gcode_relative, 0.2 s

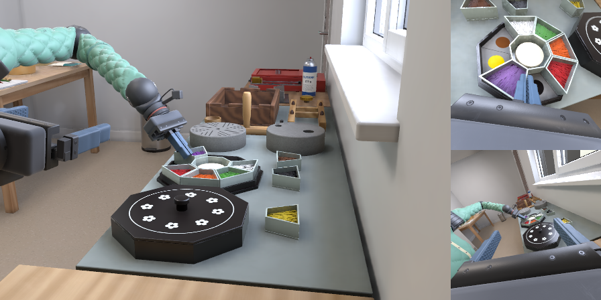R 613 -244 292, 14 99 -7, 98 -15 -12, 110. L 605 385 52, 66 -29 -69, -41 -91 -1, 2. Camera 914 -762 437, -17 94 -30, 98 17 0

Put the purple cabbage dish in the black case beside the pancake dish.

T2 G91 G1 X-1.1 Y0.6 Z-5.6 A0.0 B0.0 C0.0 S0.4
